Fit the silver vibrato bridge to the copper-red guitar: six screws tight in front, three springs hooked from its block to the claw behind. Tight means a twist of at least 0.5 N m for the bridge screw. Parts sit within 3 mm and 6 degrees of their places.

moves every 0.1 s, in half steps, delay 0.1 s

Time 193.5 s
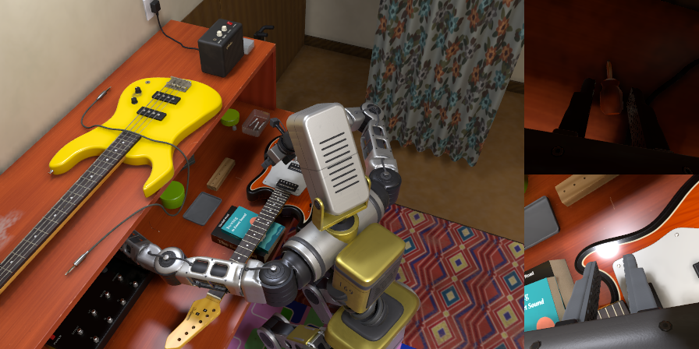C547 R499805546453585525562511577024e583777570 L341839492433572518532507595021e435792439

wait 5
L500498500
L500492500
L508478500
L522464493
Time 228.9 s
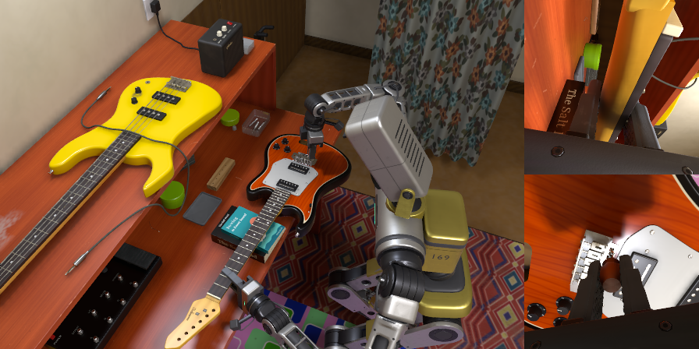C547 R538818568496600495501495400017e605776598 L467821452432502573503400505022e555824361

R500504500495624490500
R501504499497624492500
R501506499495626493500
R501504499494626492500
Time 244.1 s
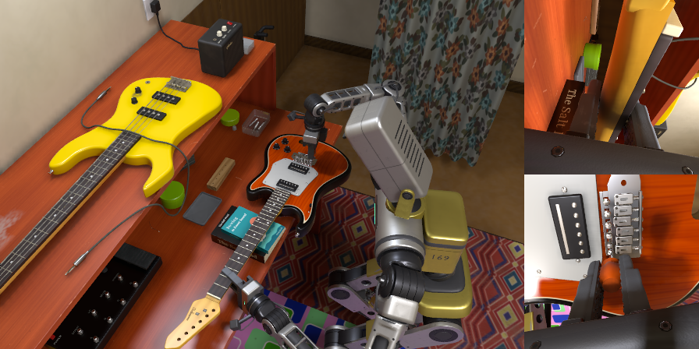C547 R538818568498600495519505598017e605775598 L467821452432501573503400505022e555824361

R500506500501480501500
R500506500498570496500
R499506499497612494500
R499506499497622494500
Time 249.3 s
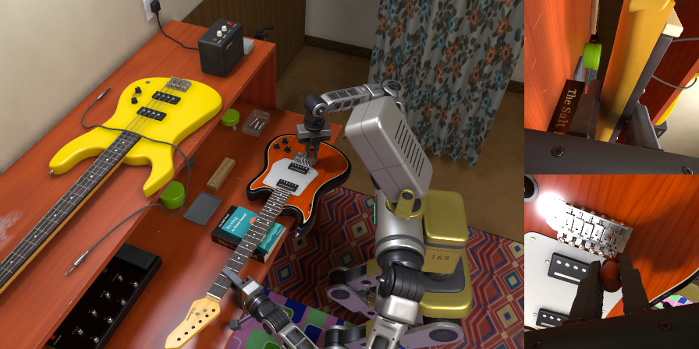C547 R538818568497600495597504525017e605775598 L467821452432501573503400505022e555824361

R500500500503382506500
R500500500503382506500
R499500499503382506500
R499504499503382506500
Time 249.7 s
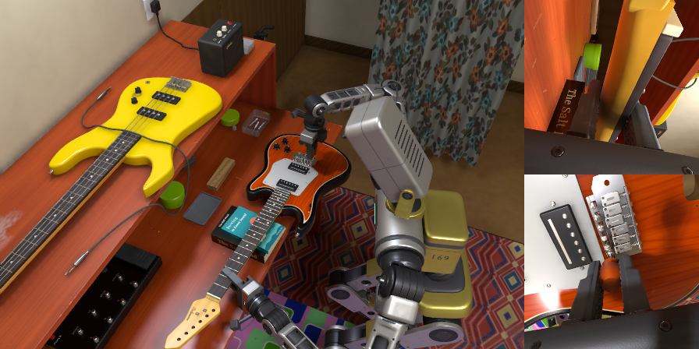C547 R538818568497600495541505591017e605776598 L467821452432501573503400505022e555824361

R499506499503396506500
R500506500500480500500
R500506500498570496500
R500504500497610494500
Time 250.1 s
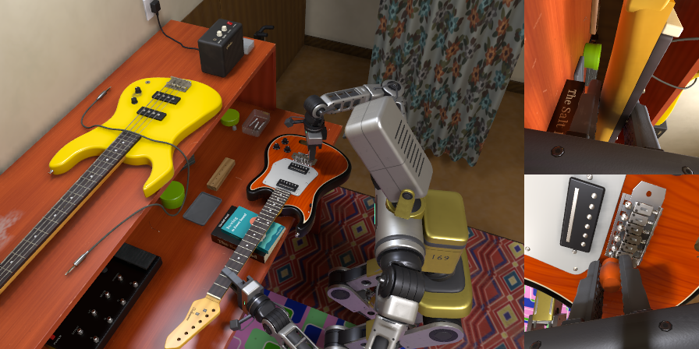C547 R538819568498600495502505600017e605776598 L467821452432501573503400505022e555824361

R499504501497622494500
R499504501498624493500
R500504503498624493500
R501504501498624493500
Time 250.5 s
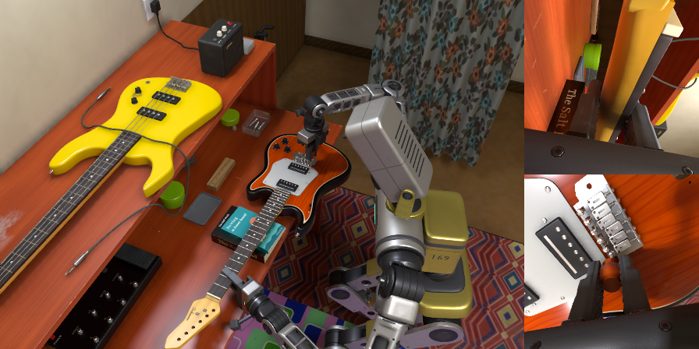C547 R538819568497600495578506562017e605775598 L467821452432501573503400505022e555824361

R501504501498624493500
R501504501498624493500
R501504501498624490500
R501504501498624490500
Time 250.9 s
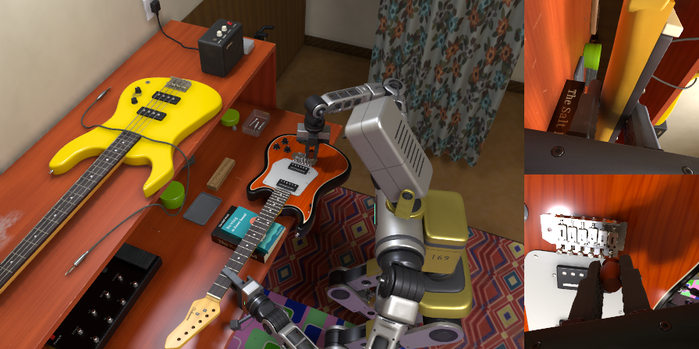C547 R538819568496600494598502478017e606774597 L467821452432501573503400505022e555824361

R501504501498624490500
R503504500497624492500
R503504500497624492500
R503504500498622490500
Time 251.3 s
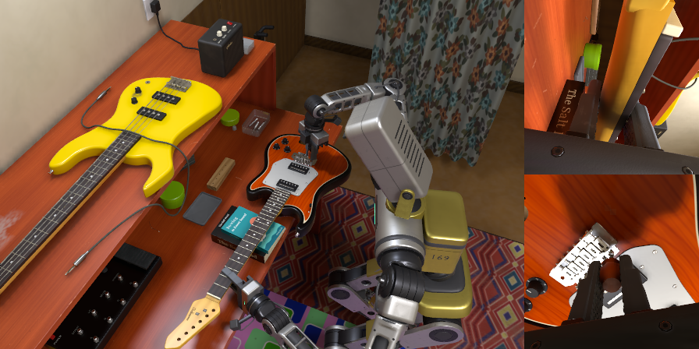C547 R538819568496600495543497410017e606773597 L467821452432501573503400505022e555824361

R503504500495622490500
R503504500495624490500
R503504500495624490500
R503504500495622490500
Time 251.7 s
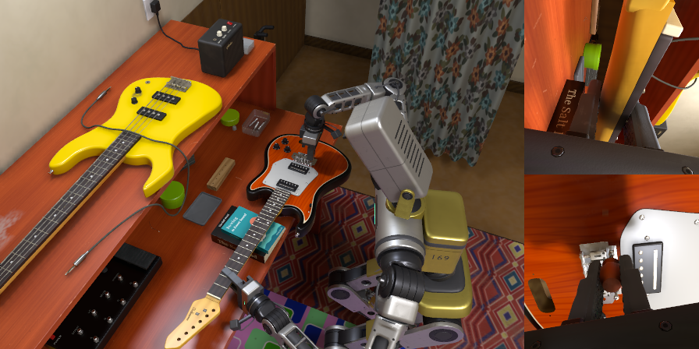C547 R538820568496600495456494410017e606773597 L467821452432501573503400505022e555824361

R501504499495622490500
R501504499495622490500
R501504499494622492500
R501504499494622492500e496508502
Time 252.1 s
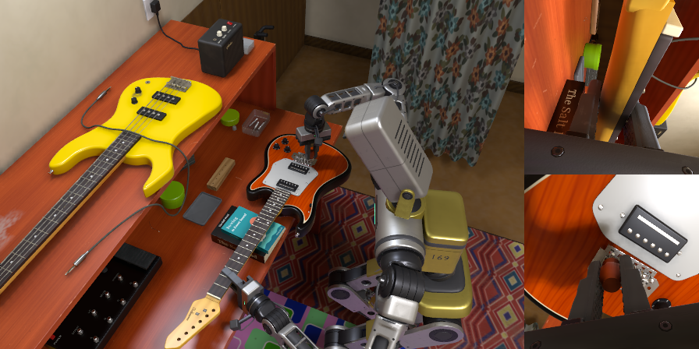C547 R538820568496600496403496478017e606774597 L467821452432501573503400505022e555824361

R501504499494622492500
R500504500495622493500
R500504500495614493500
R500504500497572494500
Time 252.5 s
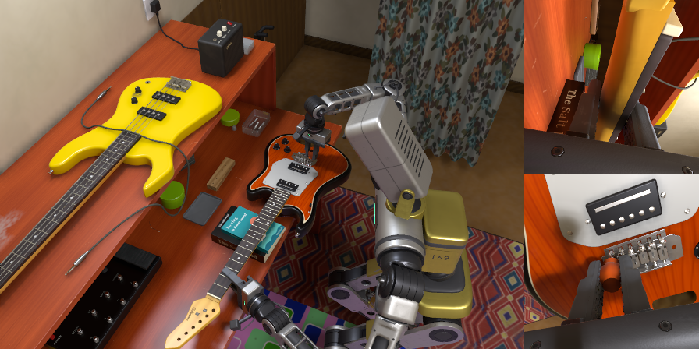C547 R538820568497600496415499553017e606774597 L467821452432501573503400505022e555824361

R500504500497528497500
hold
hold
R500498500500452500500
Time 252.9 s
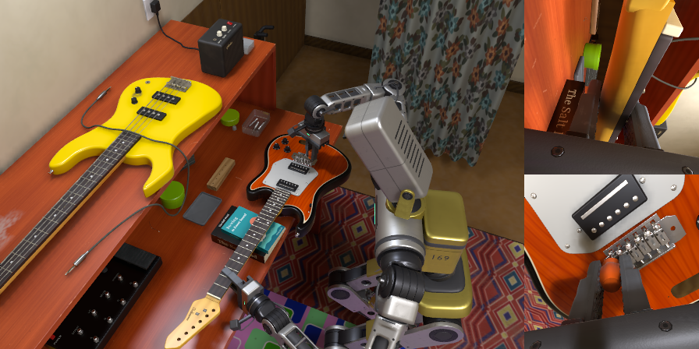C547 R538820568497600496436501577017e606774597 L467821452432501573503400505022e555824361

R500494500502402504500
R500494500503382506500
R500496500503382506500
R499500499503382506500
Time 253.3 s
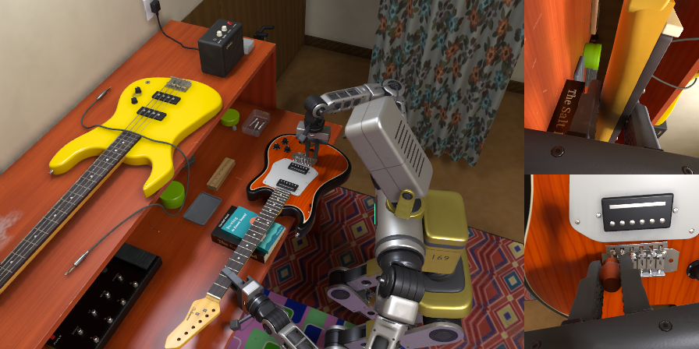C547 R538819568498600495402499519017e605775598 L467821452432501573503400505022e555824361

R499500499502382507500
R500500500502380507500
R500500500503380506500
R500500500505382507500
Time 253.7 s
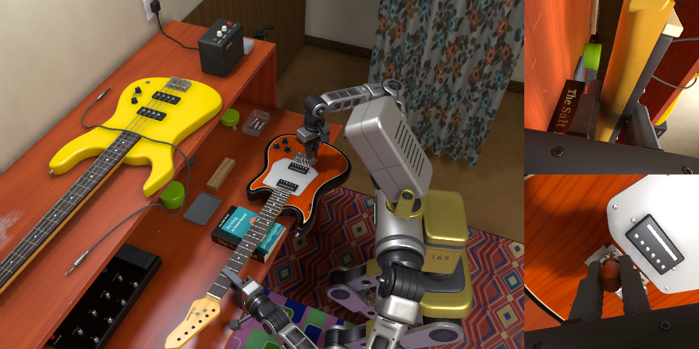C547 R538819568498600495424495435017e605775598 L467821452432501573503400505022e555824361

R500500500502382507500
R500500500503382506500
R499500501503382506500
R500500500503380506500
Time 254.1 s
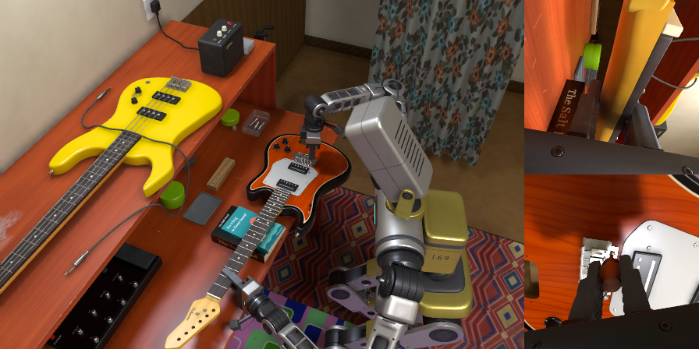C547 R538819568497600495492495400017e606775598 L467821452432501573503400505022e555824361

R500500500503380506500
R499500499503382506500
R497500500503382506500
R499500501502382507500
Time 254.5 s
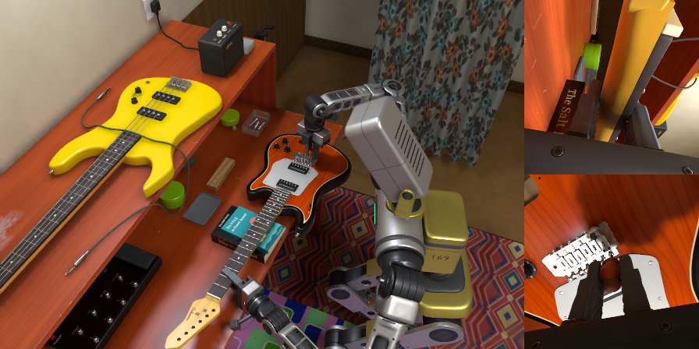C547 R538819568498600495573499432017e605775598 L467821452432501573503400505022e555824361

R500500500502382507500
R500500500503382506500
R499500499503380506500
R499500499503380506500
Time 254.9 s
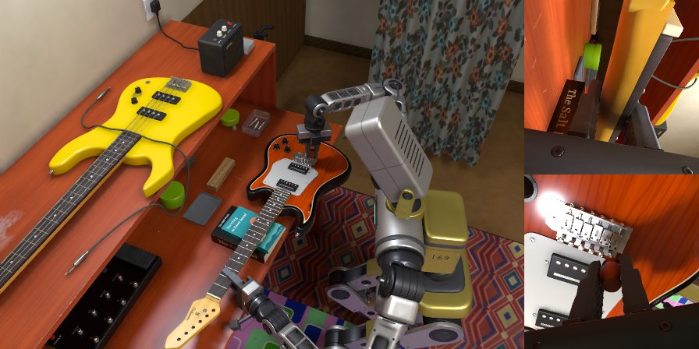C547 R538819568497600495597504525017e606774597 L467821452432501573503400505022e555824361

R500500500503382506500
R500500500503382506500
R500500500503382506500
R499504499503380506500
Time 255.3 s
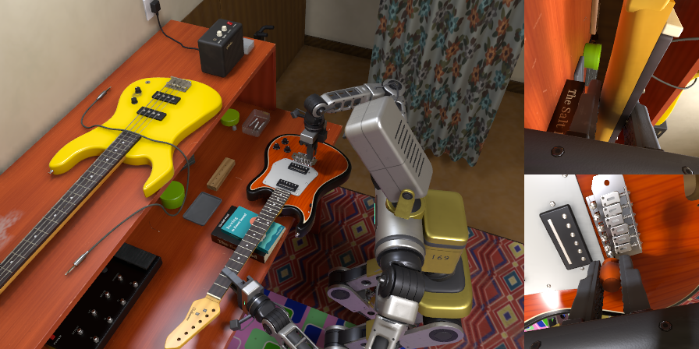C547 R538819568497600495551506586017e606775598 L467821452432501573503400505022e555824361

R499506499503396506500
R500506500501480501500
R500506500498570496500
R499504501497612494500
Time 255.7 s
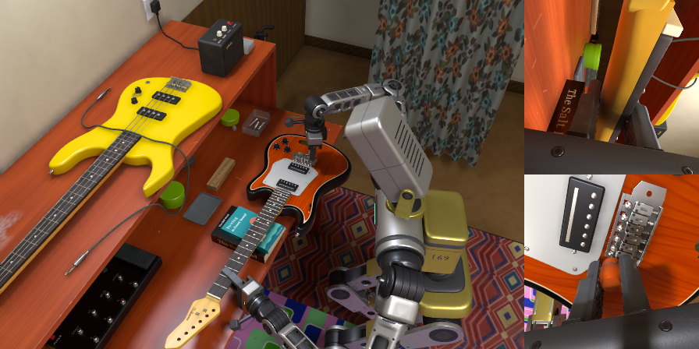C547 R538820568497600495494505600017e606775598 L467821452432501573503400505022e555824361

R499504501498622493500
R499504501498624493500
R499504501498624493500
R500504503498624493500
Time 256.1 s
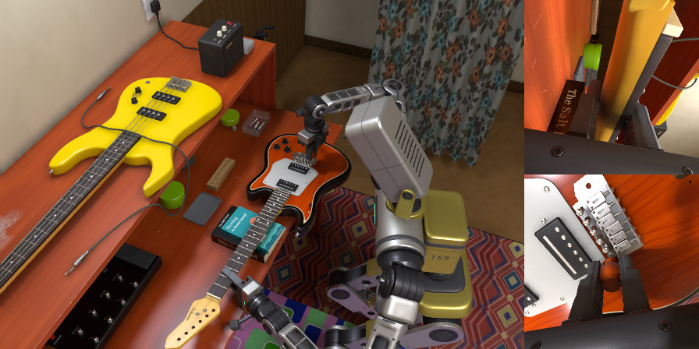C547 R538820568497600495571506570017e606775597 L467821452432501573503400505022e555824361

R500504503498624493500
R500504503498624493500
R500504503497622492500
R502504504498624490500
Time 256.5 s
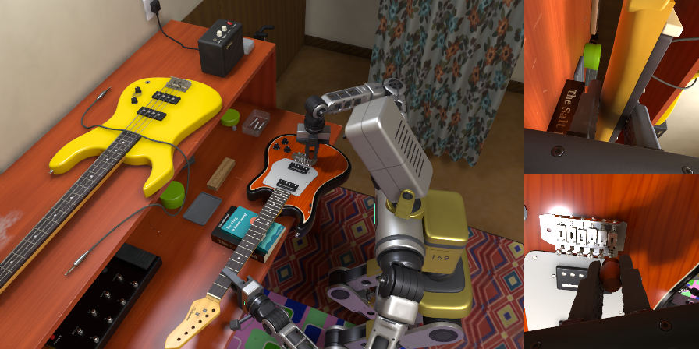C547 R538820568496600495597502478017e606774597 L467821452432501573503400505022e555824361

R503504503498624490500
R503504503497624492500
R503504503497624492500
R503504503498624490500
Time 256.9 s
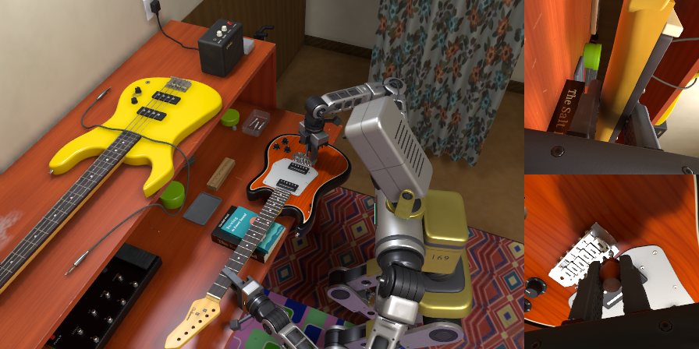C547 R538820568496600495544497410017e606773597 L467821452432501573503400505022e555824361

R503504503495624490500e494514503
R504504501495624490500
R503504500495622490500
R503504500495622490500
